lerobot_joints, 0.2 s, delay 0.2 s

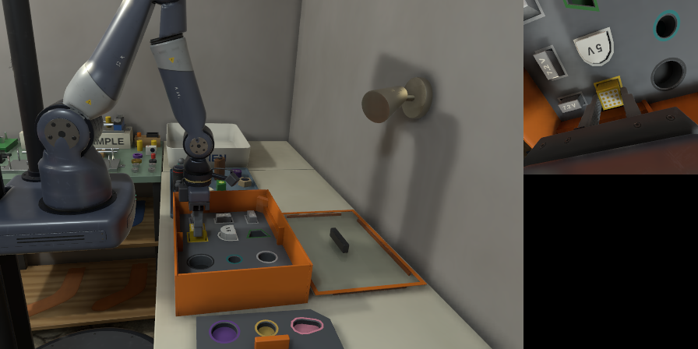R joints 4 38 125 -1 17 -4, 330 -20 59, -1 0 -100, 0 -100 0, 37. Torso joints 503. Base. Camera 269 -869 533, 23 90 -36, 97 -22 7
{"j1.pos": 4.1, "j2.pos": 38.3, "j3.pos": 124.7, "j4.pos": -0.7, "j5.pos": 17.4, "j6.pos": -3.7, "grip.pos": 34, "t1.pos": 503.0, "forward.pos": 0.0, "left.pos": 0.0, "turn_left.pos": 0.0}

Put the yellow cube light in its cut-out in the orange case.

{"j1.pos": 4.0, "j2.pos": 40.3, "j3.pos": 124.5, "j4.pos": -0.8, "j5.pos": 15.6, "j6.pos": -3.5, "grip.pos": 24, "t1.pos": 503.0, "forward.pos": 0.0, "left.pos": 0.0, "turn_left.pos": 0.0}
